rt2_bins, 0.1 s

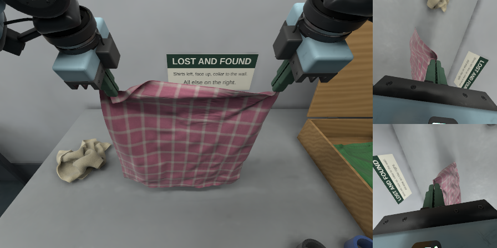R 464 -184 446, 43 -2 -90, -90 2 -43, 2. L 479 159 426, 42 -1 -91, 91 -3 42, 2. Base. Head 0 40. Camera 153 0 603, 77 0 -64, 0 -100 0

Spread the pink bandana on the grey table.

0 128 128 128 128 128 128 254 128 128 128 128 128 128 252 128 128 128 128 128
